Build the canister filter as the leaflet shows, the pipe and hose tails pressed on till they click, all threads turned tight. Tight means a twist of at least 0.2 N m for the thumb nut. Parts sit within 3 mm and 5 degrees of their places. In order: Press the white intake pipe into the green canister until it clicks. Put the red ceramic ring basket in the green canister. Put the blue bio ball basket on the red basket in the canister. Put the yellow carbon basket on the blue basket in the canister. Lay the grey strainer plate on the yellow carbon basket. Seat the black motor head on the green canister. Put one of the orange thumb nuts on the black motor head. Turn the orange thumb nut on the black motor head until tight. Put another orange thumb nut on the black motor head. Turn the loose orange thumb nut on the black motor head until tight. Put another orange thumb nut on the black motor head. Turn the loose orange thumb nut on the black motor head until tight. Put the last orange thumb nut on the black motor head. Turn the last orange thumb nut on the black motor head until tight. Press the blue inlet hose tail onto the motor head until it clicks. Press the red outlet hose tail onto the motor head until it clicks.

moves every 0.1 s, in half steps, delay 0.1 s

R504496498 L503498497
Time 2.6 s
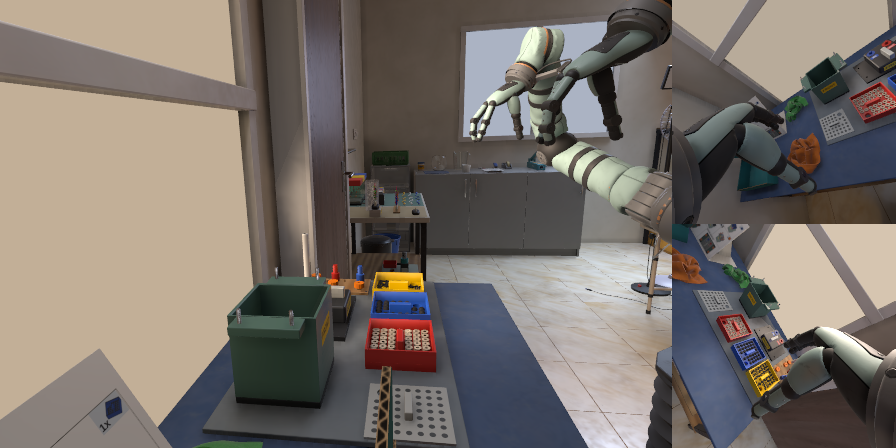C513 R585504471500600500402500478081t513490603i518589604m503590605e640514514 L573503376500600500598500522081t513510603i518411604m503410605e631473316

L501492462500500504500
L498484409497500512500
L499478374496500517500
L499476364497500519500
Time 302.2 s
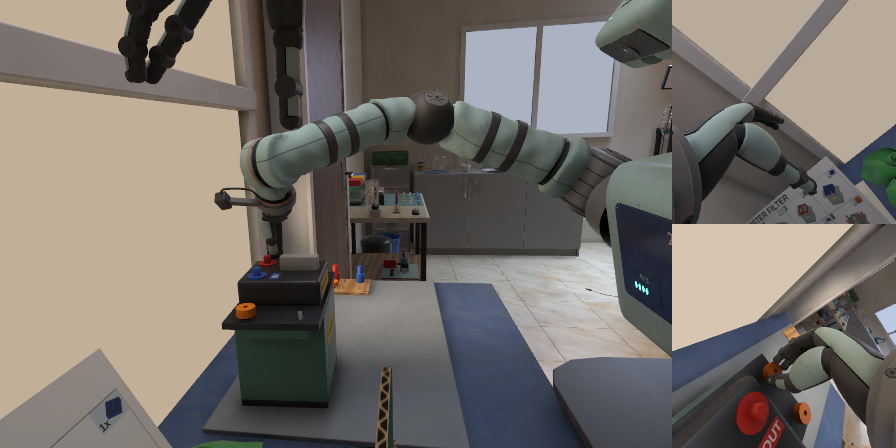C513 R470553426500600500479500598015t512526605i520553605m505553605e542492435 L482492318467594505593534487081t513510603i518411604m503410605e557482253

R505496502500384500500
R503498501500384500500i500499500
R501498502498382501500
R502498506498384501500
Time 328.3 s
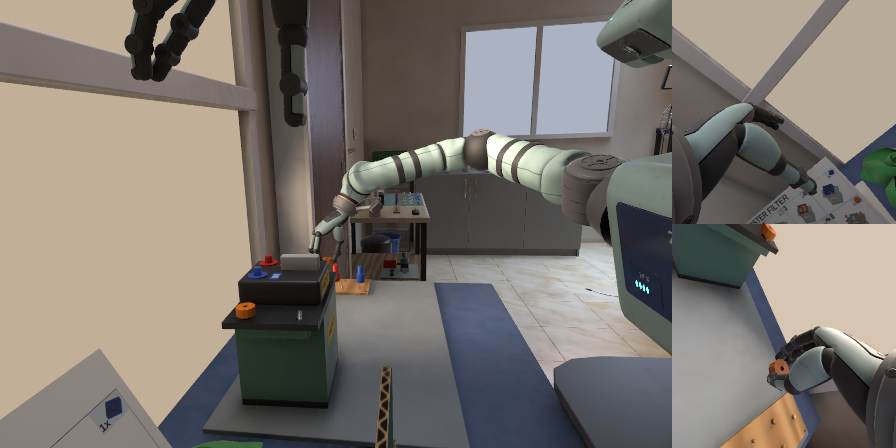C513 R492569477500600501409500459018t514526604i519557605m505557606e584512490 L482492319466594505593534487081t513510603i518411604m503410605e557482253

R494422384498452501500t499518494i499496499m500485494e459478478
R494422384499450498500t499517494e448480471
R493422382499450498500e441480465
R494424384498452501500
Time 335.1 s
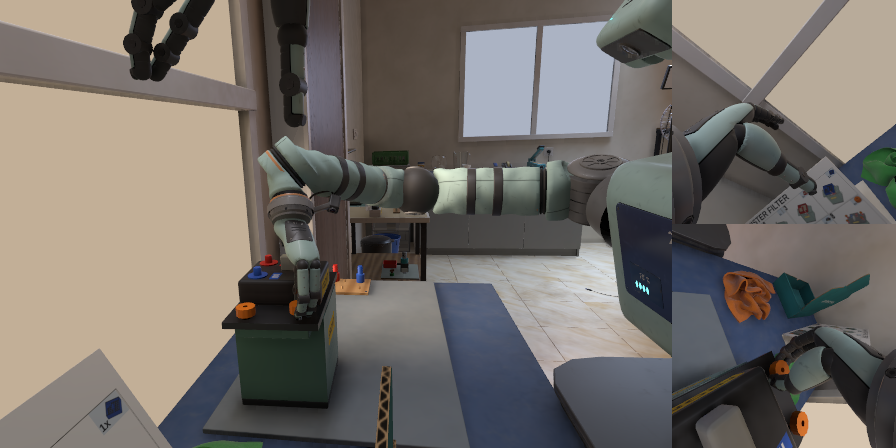C513 R485556380488599500528503404018t512525605i519556604m506556606e538528446 L482492319466594505593534487081t513510603i518411604m503410605e557482253

R503498503
hold
R503498503500506500500
R504498501500536500500t501512496i501500500
R504498499500568500500t502513496m499487495
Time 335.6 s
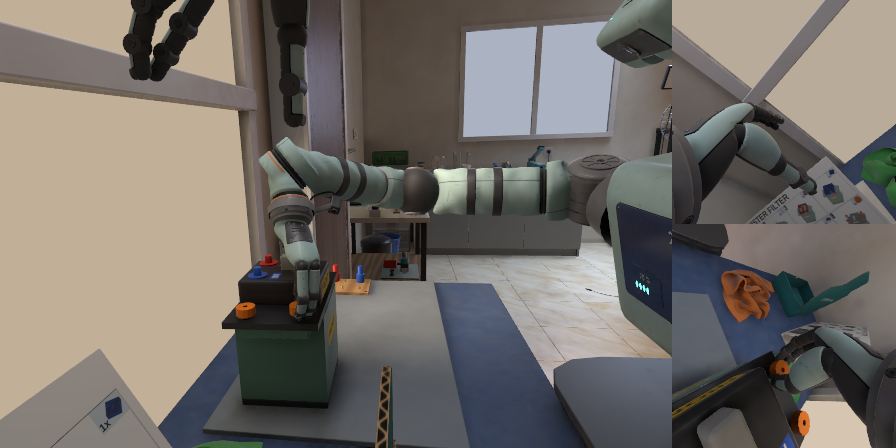C513 R486556380488599501522503403018t512525605i519556604m506556606e538528446 L482492318466594505593534487081t513510603i518411604m503410605e557482253

R506498498500584500500t502516495i501498500m499486495
R506498498500586500500t502517494i500498499m499485494
R504498499500586500500t502518494i499497499
R503498497498586501500m499484493
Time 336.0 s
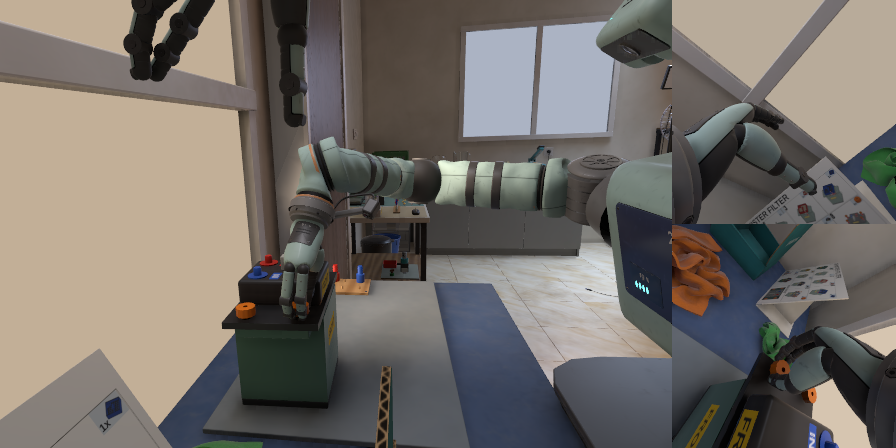C513 R486556380491599508461504408017t512526604i520555604m505557606e541524455 L482492319466594505593534487081t513510603i518411604m503410605e557482253

R503498497498586501500
R503498497497586499500
R501498497495586498500
R502498499493586498500
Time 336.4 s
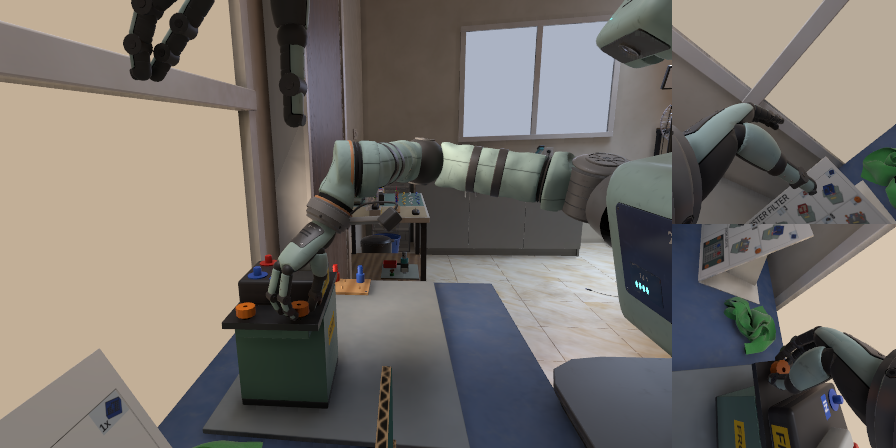C513 R486557379498599510413503450017t513527604i519556604m504557606e542514453 L482492319466594505593534487081t513510603i518411604m503410605e557482253

R502498499494586500500
R502498499494586502500
R502498499494586502500
R502498499497586503500
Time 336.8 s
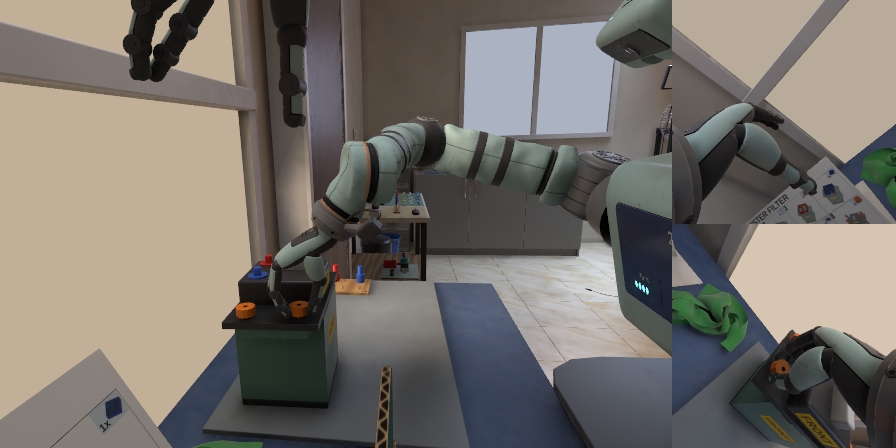C513 R485556379502600504401502512017t513527604i519556604m504557606e540505444 L482492319466594505593534487081t513510603i518411604m503410605e557482253

R502498499497588503500
R500498500496582506500t500516494
R502498499498550505500
hold
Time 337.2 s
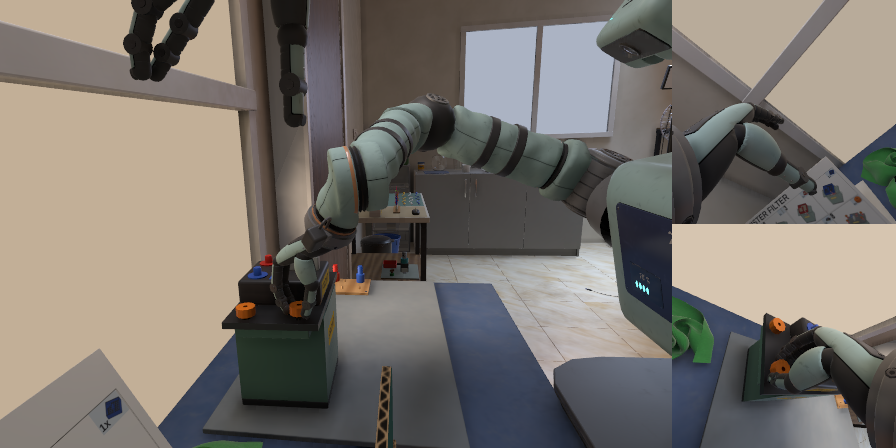C513 R485556378500600500425500566017t513527604i519556604m504556605e539496428 L482492319466594505593534487081t513510603i518411604m503410605e557482253

hold
hold
R504498501t499512496i500498499m501488495
R503496503t500504499i500499500m500496499
Rt500499500i500501500m500501500
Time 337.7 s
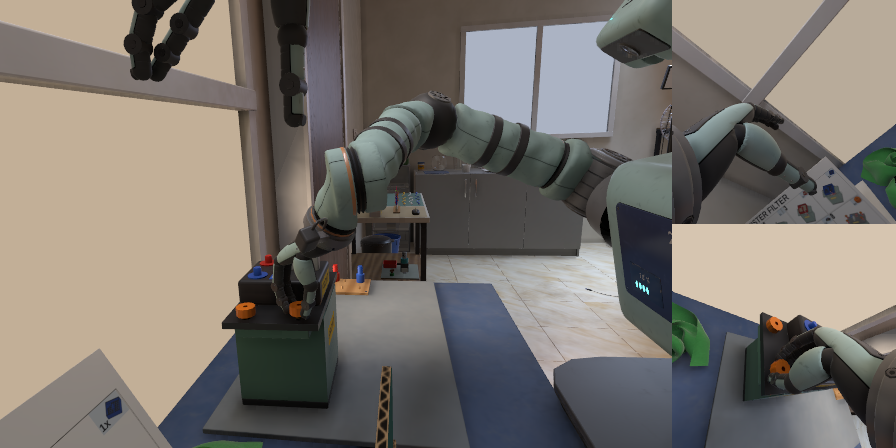C513 R485556378500600500427500569017t513527604i519556604m504557605e539496426 L482492319466594505593534487081t513510603i518411604m503410605e557482253

R502496506500498500500t500499500
R503494508500494500500t500499500i500502500m500502500
R503492508500488500500t500498500i500503500m500502500
R504486505500476500500
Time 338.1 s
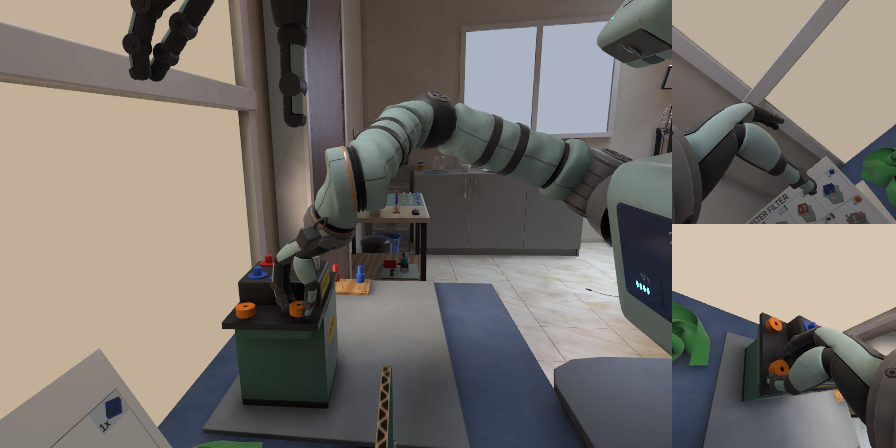C513 R485556379500600500426500567021t514524605i519557604m504558606e539496427 L482492318466594505593534487081t513510603i518411604m503410605e557482253

R505480502500462500500t498499499i500501500
R505478502500452500500i500498500
R503480503500450500500i500497500
R503486501498468501500t500497500i500499500
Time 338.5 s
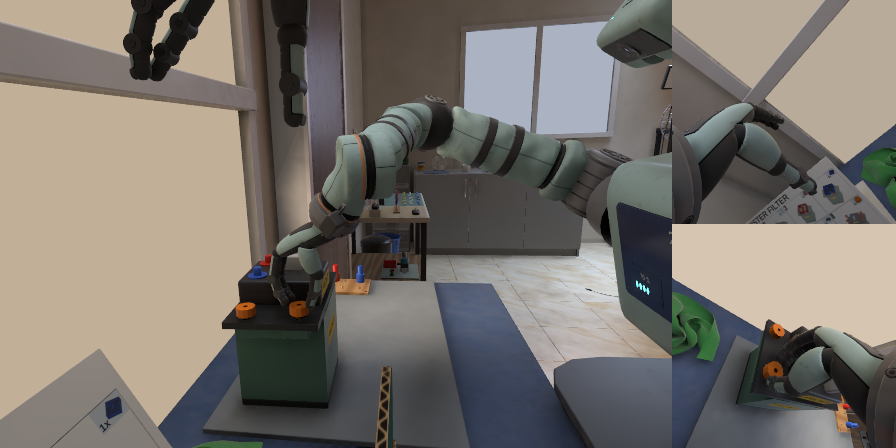C513 R485553379500600500411500545025t513522604i519559604m504560606e540497435 L482492319466594505593534487081t513510603i518411604m503410605e557482253

Ri500501501m501500500
R503496501500498500500i501502501
hold
hold
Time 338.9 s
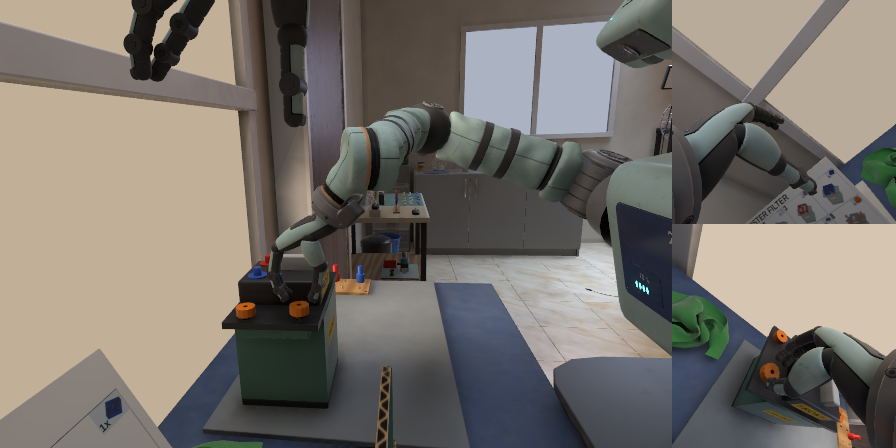C513 R485551379500600500405500532027t513520604i519559605m504560606e541499439 L482492319466594505593534487081t513510603i518411604m503410605e557482253

R503498501500464500500t500502500i500498500m501496499
R502498499497428499500t500504500i500495500m501494499
R503498503497416499500
R501498504498414501500t500503500i500495500m500496500
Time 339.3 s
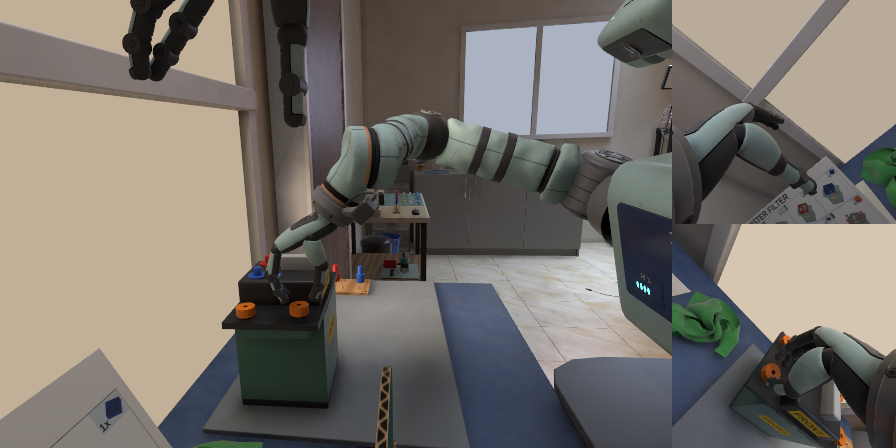C513 R485552379501600500400501505024t513521604i520558605m505557605e541504446 L482492318466594505593534487081t513510603i518411604m503410605e557482253

R501496502499414503500t500503500
R503496501498414501500
R503498501498414501500t500504499i500498499m500498499
R501500502498414501500t500500501i500499500m500499500
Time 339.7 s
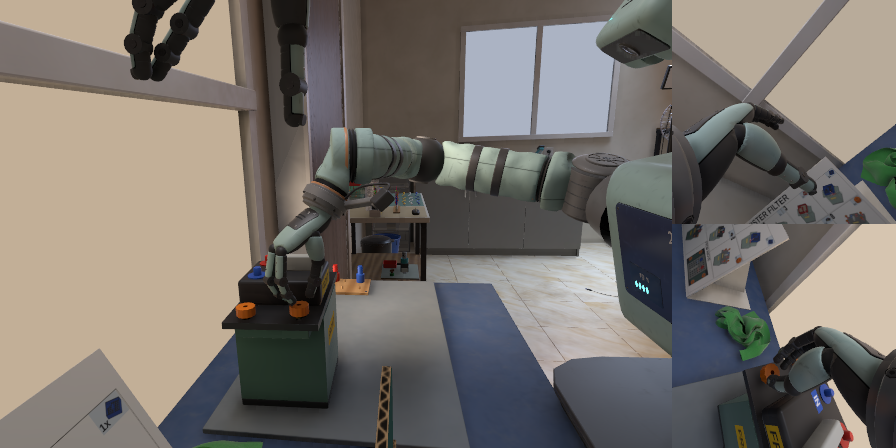C513 R485551379501600500417501444016t513524604i520553605m505553605e543515455 L482492319466594505593534487081t513510603i518411604m503410605e557482253

R501504502500414500500t500502500i500498500m500498500
R503508501500428500500t501509498i499496499m500496499
R503508501501500502500t500502500i499500500m500499500
R504506501501576502500t500499500i500502500m500502500
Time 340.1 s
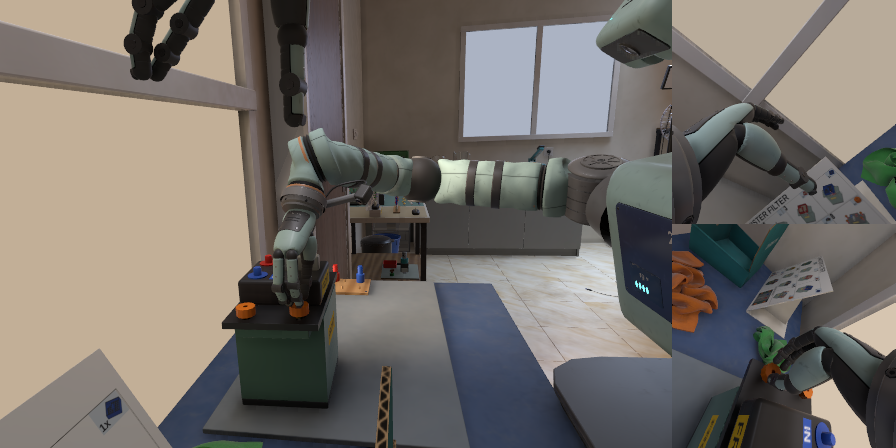C513 R485553379501600500464500407008t513529603i520550604m505550604e541523454 L482492319466594505593534487081t513510603i518411604m503410605e557482253

R506504500502610499500t499496501i501504501m500503501
R504504501500616500500t500494501
R502506499501618502500t500497501i501504501m500501501
R500506500500618500500
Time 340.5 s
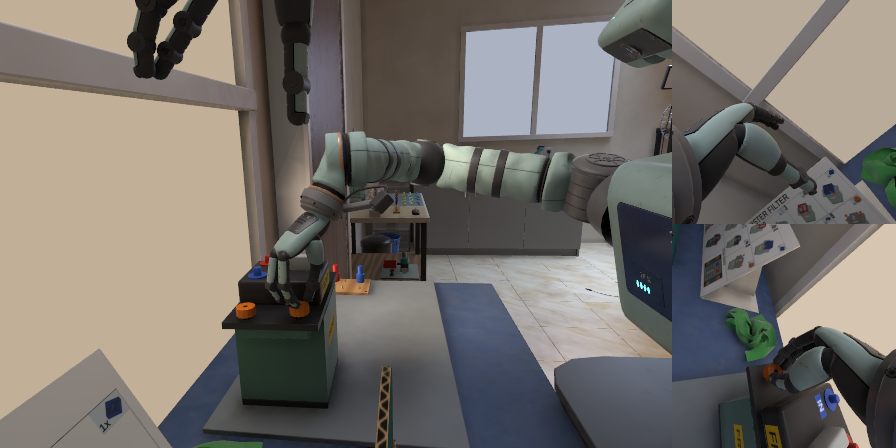C513 R485553379501600500413501451012t512527604i520551604m505553604e543513455 L483491319466594505593534487081t513510603i518411604m503410605e557482253

R500506500500618500500i501504501
R502506499502618499500i501505502m500501502
R503504501503620501500
R503500501503604501500i501505502
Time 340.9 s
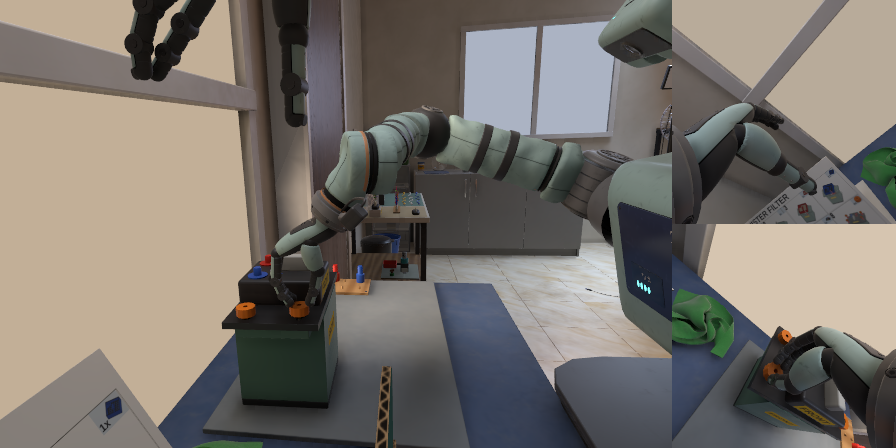C513 R485553379501600499407502537014t512525605i520551604m505552604e540499438 L482492319466594505593534487081t513510603i518411604m503410605e557482253

R501496502503520501500
R501490504501432502500m500501501
R503490508497392503500i500499500
R503492508497384503500i499497499
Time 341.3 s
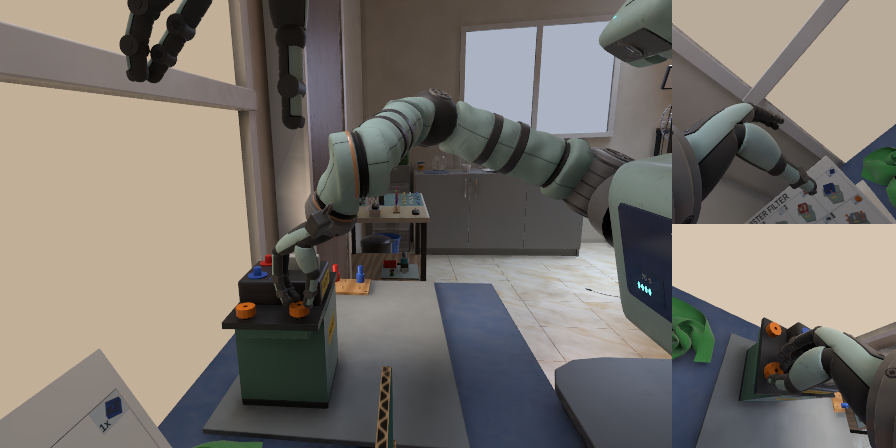C513 R485552379502600500410501543017t512525605i521556606m505553606e540499439 L482492318467594505593534487081t513510603i518411604m503410605e557482253

R504494505499382503500m500499499
R503494501499382503500t500501500
R500496500498384501500
R499498503498384501500
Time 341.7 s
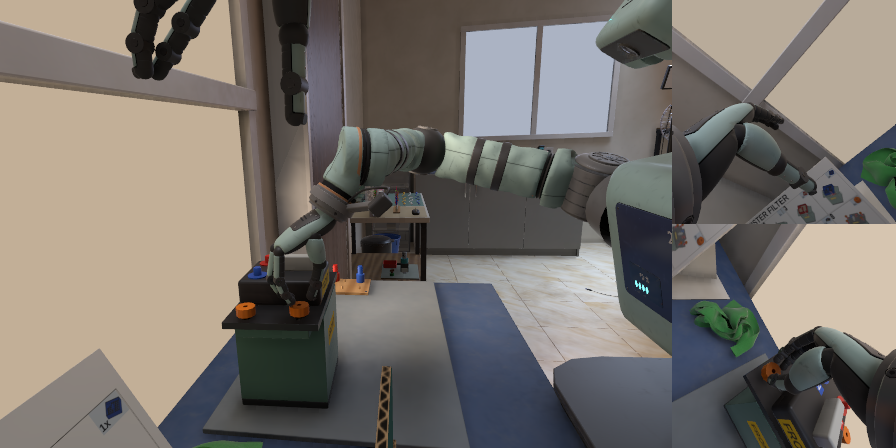C513 R485552379501600501406501466015t512525605i520553605m505553606e542511453 L482492319466594505593534487081t513510603i518411604m503410605e557482253

R499504504496384501500
R501508502497398503500
R503508501499480503500
R504506501500570500500
